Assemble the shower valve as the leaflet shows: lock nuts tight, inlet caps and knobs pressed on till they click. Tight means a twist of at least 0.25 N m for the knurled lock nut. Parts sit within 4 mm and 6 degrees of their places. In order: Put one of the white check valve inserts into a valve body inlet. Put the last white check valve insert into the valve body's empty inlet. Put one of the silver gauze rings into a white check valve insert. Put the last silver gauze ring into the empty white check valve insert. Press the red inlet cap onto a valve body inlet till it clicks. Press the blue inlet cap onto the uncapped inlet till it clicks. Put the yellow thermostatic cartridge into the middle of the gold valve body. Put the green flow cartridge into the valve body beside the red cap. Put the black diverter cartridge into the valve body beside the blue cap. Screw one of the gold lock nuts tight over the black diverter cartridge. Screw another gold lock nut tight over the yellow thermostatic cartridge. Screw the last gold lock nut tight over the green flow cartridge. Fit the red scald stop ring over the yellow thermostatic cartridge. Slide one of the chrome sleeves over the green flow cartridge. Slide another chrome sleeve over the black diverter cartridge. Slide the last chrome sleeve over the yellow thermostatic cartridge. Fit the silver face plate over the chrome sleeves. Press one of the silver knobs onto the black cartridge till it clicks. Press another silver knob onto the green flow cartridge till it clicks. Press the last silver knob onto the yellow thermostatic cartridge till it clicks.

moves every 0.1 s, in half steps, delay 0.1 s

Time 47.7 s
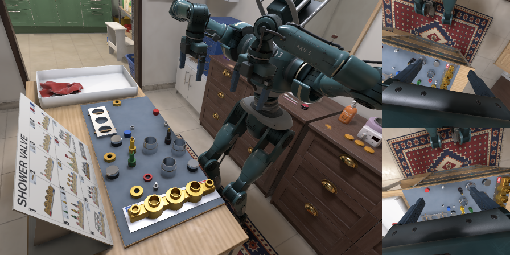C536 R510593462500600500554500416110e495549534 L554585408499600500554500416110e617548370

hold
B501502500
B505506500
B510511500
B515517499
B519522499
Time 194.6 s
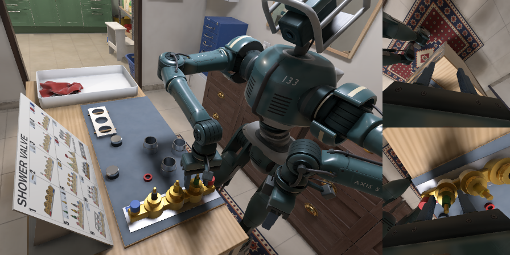C536 R522646367500600500413500450053e492577435 L566629332500600500453499412054e635567302

R500500500500390500500
R500500500501390498500
R500500500501390498500
R500500500500392500500
R500500500500390500500
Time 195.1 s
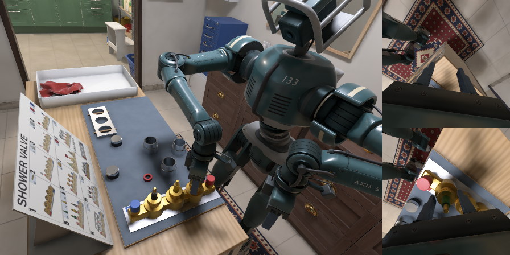C536 R522646367500600501486501401053e493577434 L566629332500600500453499412054e635567302

R498500499500390500500
R498500499501390498500e500492500
R500500500501390498500
R500500500500390500500
R502500501500396500480
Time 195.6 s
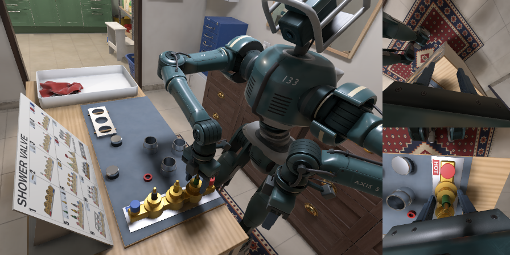C536 R522646367500600501576500436053e493576434 L566629332500600500453499412054e635567302

R500500500500424500500
R500500500500458500500
hold
R500500500500508500500
R500500500500550500500
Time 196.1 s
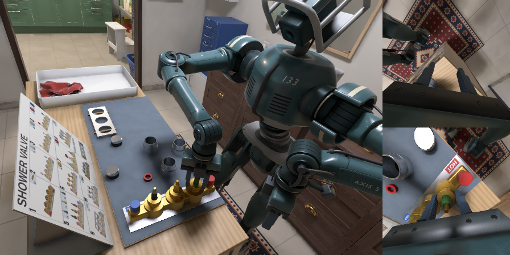C536 R522646368499600500599501487041e493576434 L566629332500600500453499412054e635567302

R500500500500588500500
R500500500500608500500
R500500500500612500500
R501500498500612500500
R501500498500612500500
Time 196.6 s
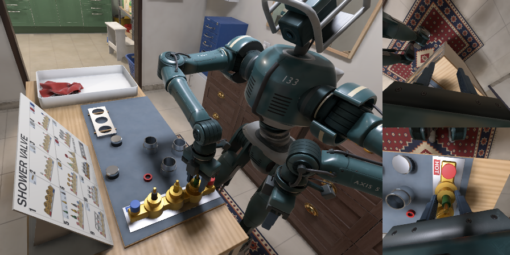C536 R522646368500600501564501423041e492577434 L566629332500600500453499412054e635567302

R501500498499612502500
R501500498499612502500
R501500498500612500500
R501500498500612500500
R501500498500612500500
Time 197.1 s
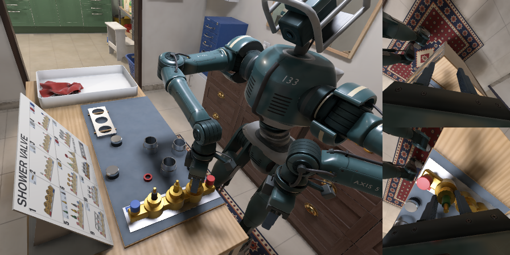C536 R522646368500600500467500405041e492577435 L566629332500600499453499412054e635567302

R501500498500612500500
R501500498499612502500e500496500
R501500498499612502500
R501500498500612500500
R501500498500610500500
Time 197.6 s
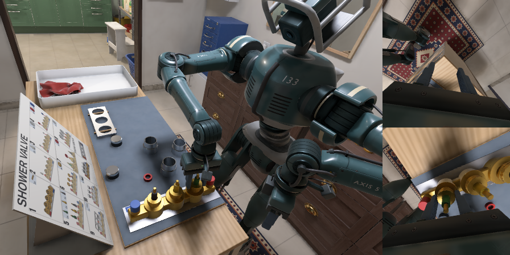C536 R522646368500600500402500480041e492577435 L566629332500600500453499412054e635567302

R501500498499612502500
R499500497499612502500
R499500497499612502500
R499500497500612500500
R499500497500612500500
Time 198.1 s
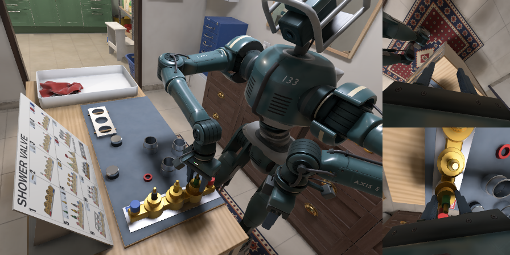C536 R522646368500600500431500573041e492578435 L566629332500600499453499412054e635567302

R499500497502612501500
R499500497501612503500
R501500498501612503500e501494498
R501500498500612500500
R501500498500606500500
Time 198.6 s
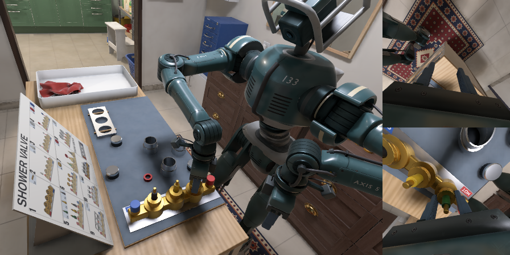C536 R522646368500600500527500596041e492578435 L566629332500600499453499412054e635568302

R500500500500568500500
hold
hold
R501500498500500500500
R501500498500500500512
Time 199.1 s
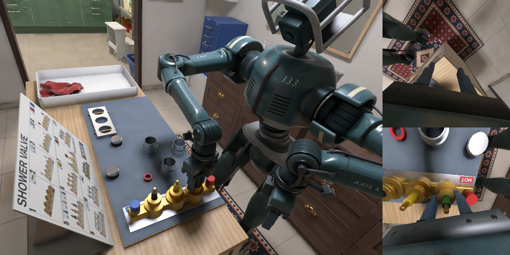C536 R522646368500600500570500571041e492579435 L566629332500600499453499412054e636568302

hold
hold
R499500502500496500500
R499500502500484500500
R500500500500448500500
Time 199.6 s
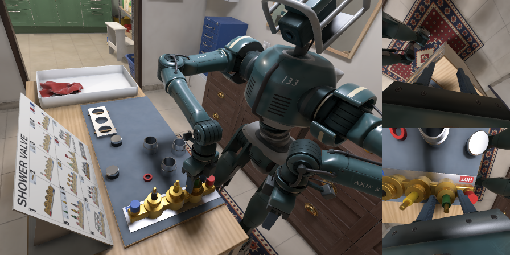C536 R522646367500600500570500572053e492579435 L566629332500600500453499412054e636568302

R500500500500412500500
R500500500500396500500
R500500500500392500500
R500500500500390500500
R500500500500390500500
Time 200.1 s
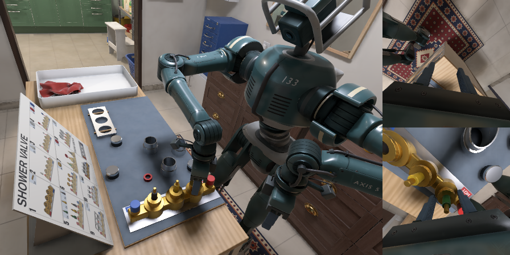C536 R522646367500600500492500600053e492578435 L566629332500600500453499412054e635568302

R500500500500390500500
R500500500500390500500
R500500500500390500500
R500500500500392500500
R500500500501392498500e500492500
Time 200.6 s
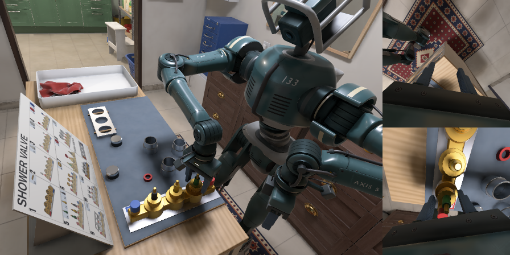C536 R522646367499600500416499555053e492578435 L566629332500600500453499412054e635568302

R500500500501390498500
R498500499500390500500
R500500500498390499500
R500500500498390499500
R500500500500390500500
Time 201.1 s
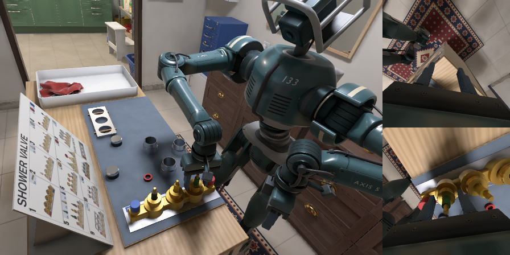C536 R522646367500600500409500459053e492577435 L567629332500600500453499412054e635568302

R500500500500392500500
R500500500500392500500
R500500500500390500500
R500500500500390500500
R500500500501390498500
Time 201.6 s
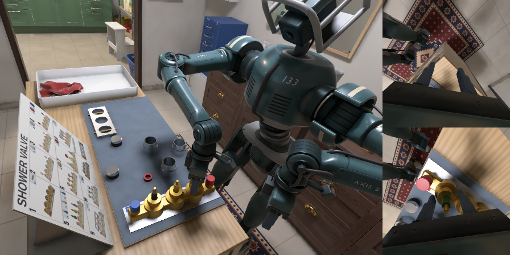C536 R522646368500600500486500401053e492577435 L566629332500600500453499412054e635568302

R500500500501390498500
R500500500500390500500
R500500500500390500500
R500500500500392500500e500494500
R500500500500396500480
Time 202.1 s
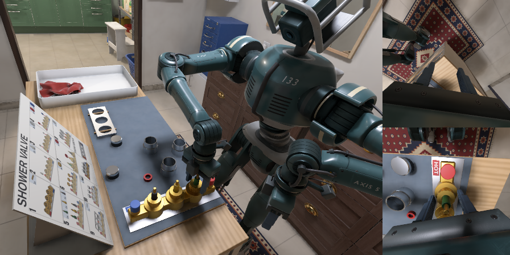C536 R522646368500600500577500436053e492578435 L566629332500600500453499412054e635568302

R500500500500424500500
R500500500500458500500
hold
R500500500500508500500
R500500500500550500500
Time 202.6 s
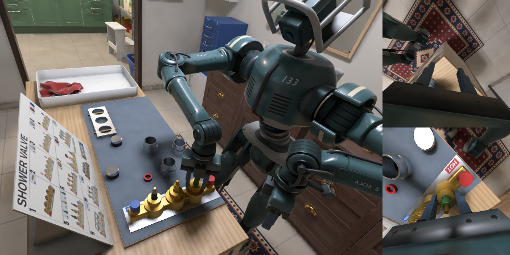C536 R522646368500600500599500488041e492577435 L566629332500600500453499412054e635567302

R500500500500588500490
R500500500500608500500
R501500498500612500500
R501500498500612500500
R501500498500612500500
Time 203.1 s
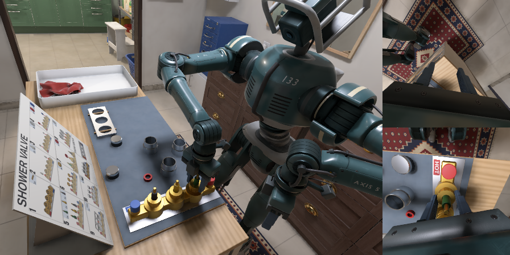C536 R522646368500600500564500423040e492577435 L566629332500600500453499412054e635567302

R501500498500612500500
R501500498500612500500
R501500498502612501500e503492495
R501500498502612501500
R501500498500612500500
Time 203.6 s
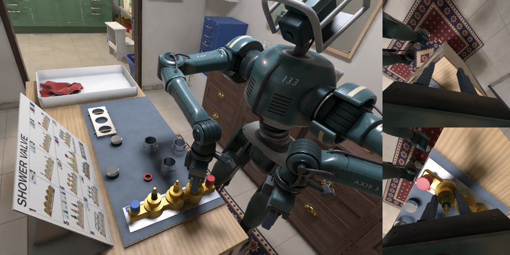C536 R522646368500600500467500405040e492577435 L566629332500600499453499412054e635568302

R501500498500612500500
R501500498500612500500
R501500498499612502500
R501500498499612502500
R501500498499612502500
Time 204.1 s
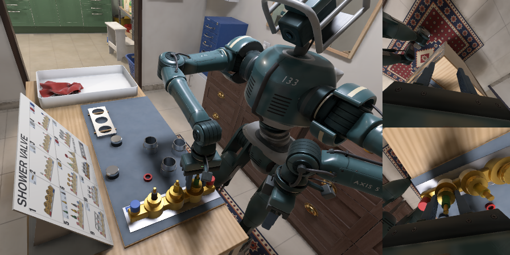C536 R522646368500600501402500479040e493577434 L566629332500600499453499412054e635568302

R501500498499612502500
R501500498499612502500
R501500498500612500500
R501500498500612500500
R501500498500612500500
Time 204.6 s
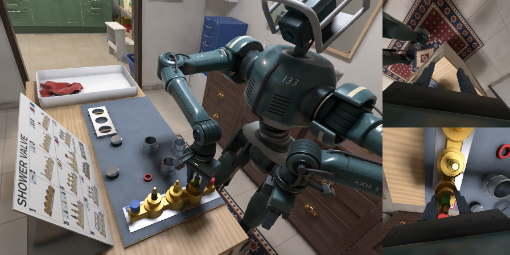C536 R522647368500600500432500573040e492578435 L566629332500600499453499412054e635568302

R501500498500612500500
R501500498502612501500
R501500498502612501500
R501500498500612500500
R501500498500604500500
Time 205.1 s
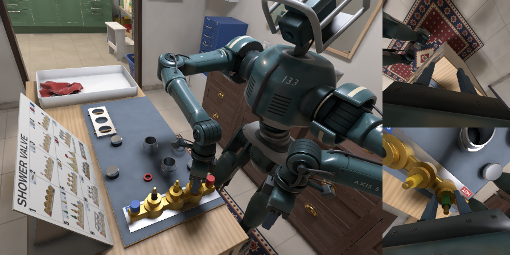C536 R522647368500600500527500596040e492578435 L566629332500600499453499412054e635568302

R501500498500566500500
R501500498500526500500
hold
hold
R501500498500500500512
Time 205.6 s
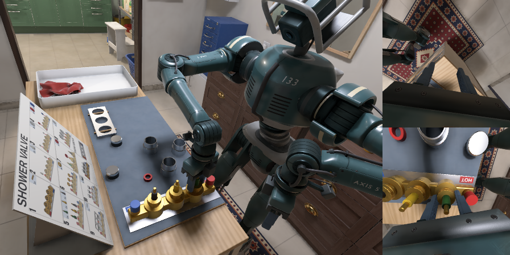C536 R522647368500600500571500571040e492579435 L566629332500600499453499412054e635568302

hold
R500500500500494500500
R499500502500484500500
R499500502500450500500
R500500500500416500500
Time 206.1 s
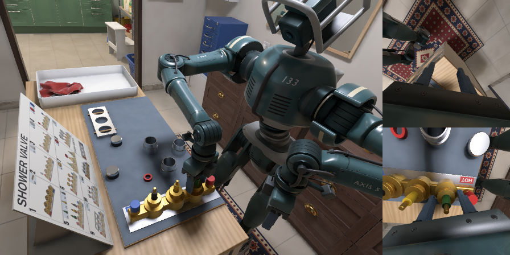C536 R522647367500600500567500574052e492579435 L566629332500600500453499412054e635568302

R500500500500400500500
R500500500500398500500
R500500500500398500500
R500500500500398500500
R500500500500398500500
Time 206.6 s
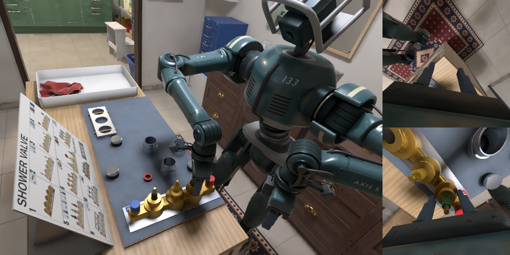C536 R522647367500600500488500599052e492578435 L566629332500600500453499412054e635568302

R500500500501398498500
R500500500501398498500
R500500500500398500500
R500500500500398500500
R500500500500398500500
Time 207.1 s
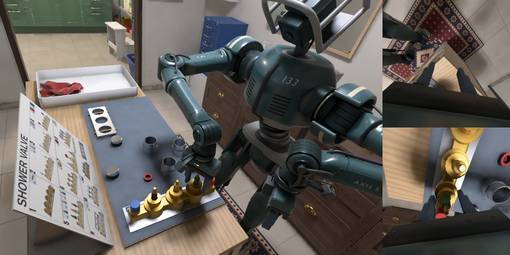C536 R522647367500600501413500549052e492578435 L566629332500600500453499412054e635568302

R500500500498398499500e499490502
R500500500498398499500
R500500500500398500500
R500502500500398500500
R498500499501398498500
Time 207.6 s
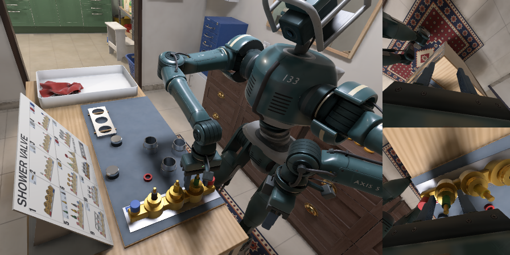C536 R522647368500600500409500458052e492577435 L566629332500600500453499412054e635567302

R500500500501398498500
R500500500500396500500
R500500500500402500477
R500500500500428500500
R500500500500460500500
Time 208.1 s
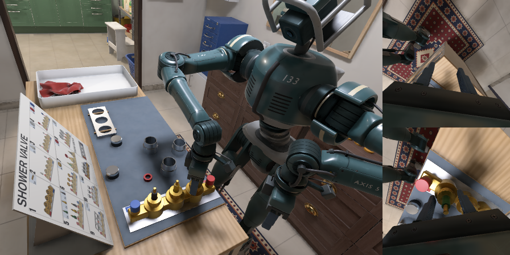C536 R522647367500600500480500402052e493577434 L566629332500600500453499412054e635567302

hold
R498500499500508500500
R498500499500548500500
R498500499500586500500
R498500499500604500500
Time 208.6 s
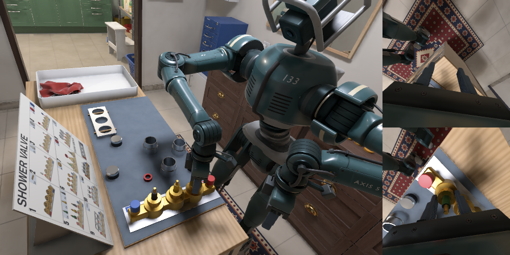C536 R522647368500600500484500401041e493577434 L567629332500600499453499412054e635567302

R500500500499606502500
R500500500499608502500
R500500500500608500500
R500500500500606500500
R500500500500606500500
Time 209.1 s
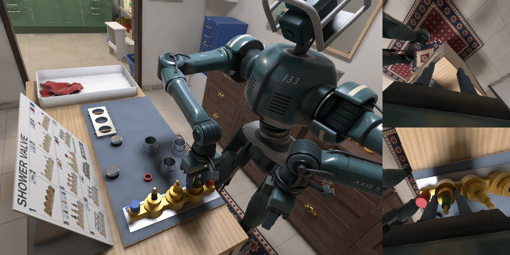C536 R522647368500600500409500458041e492578435 L566629332500600500453499412054e635567302

R500500500502606501500
R500500500502608501500
R500500500499608502500e499494497
R500500500499608502500 Le500508500
R500500500502606501500
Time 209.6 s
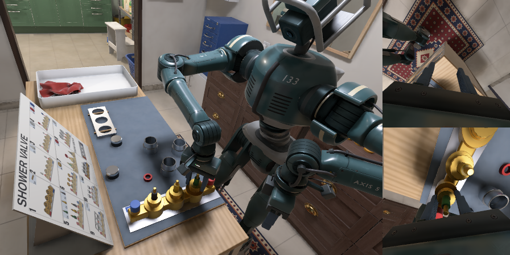C536 R522647368500600500420500560041e492578435 L566629332500600499453499412054e636569302

R500500500502606501500
R501500498502608501500
R501500498502606501500
R501500498502592501500
R501500498500576500500
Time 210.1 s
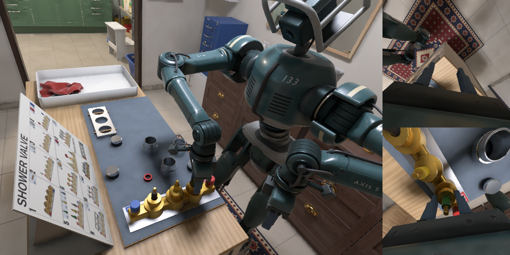C536 R522647368500600500496500600041e492577435 L566629332500600500453499412054e635568302

R501500498500560500500
R501500498500544500500
R501500498500524500500
R501500498500510500500
hold
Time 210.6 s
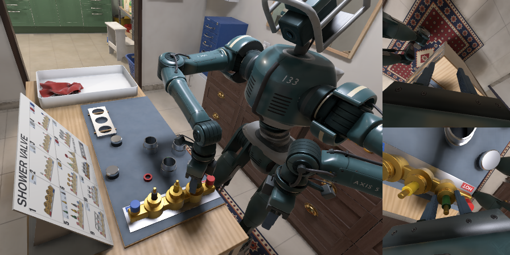C536 R522647368500600500541500591041e493578434 L566629332500600500453499412054e635568302

hold
hold
R500500500500504500513
R501498498
hold
hold
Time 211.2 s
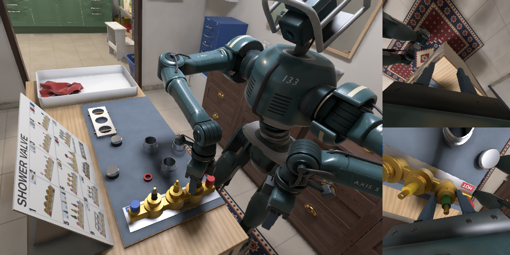C536 R522647367500600500543500590053e493577434 L566629332500600500453499412054e635568302

hold
hold
R499486502
R499462502
R501438503
R504428509
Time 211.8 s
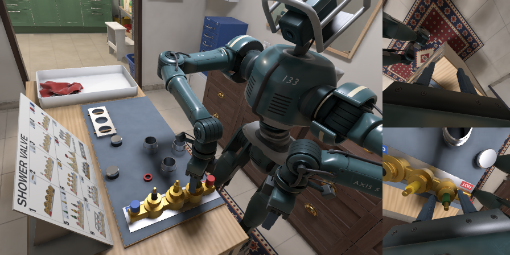C536 R522643367500600500543500590054e492576435 L566629332500600500453499412054e635568302

R505432521500478500500
R507446535500438500500
R508464549501408498500
R512482560501396498500
R513496567500392500500
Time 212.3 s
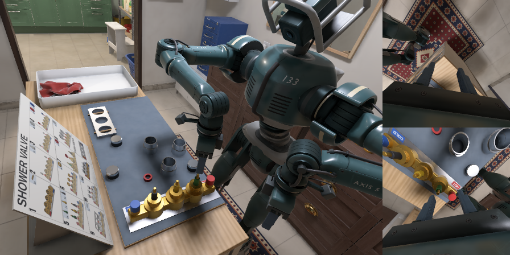C536 R523627374500600500506500600054e489568441 L566629332500600500453499412054e635568302

R514504570500390500500
R514506570501390498500 L495490502500498500490
R514506570501390498500 L487472507500494500500
R514508570501390498500 L468466519500488500500
R514508570502390501500 L440474534500482500500
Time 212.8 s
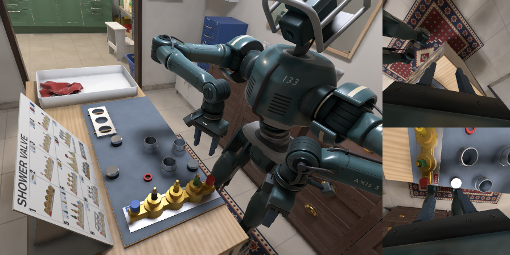C536 R527628395500600499413500550054e483570457 L565625333500600500456499410044e631566302

R512508569502390501500 L420490547500476500500e393466499
R512508569501390498500 L414502550500474500500e386468507
R514506565501402498500 L411508551500472500500e384474517
R511504557501428498500 L410510553500472500500
R507504539502456501500 L410510553500474500500
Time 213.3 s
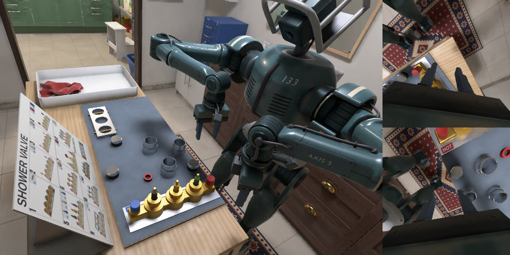C536 R531629412500600500409500459054e481572470 L543624346500600500477500403044e601558304

R504502518502480501500 L408510552502474501500
L409510550501474503500
R500500500 L411512551499474502500e410498548
L410510553499474502500
L408510552499472502500
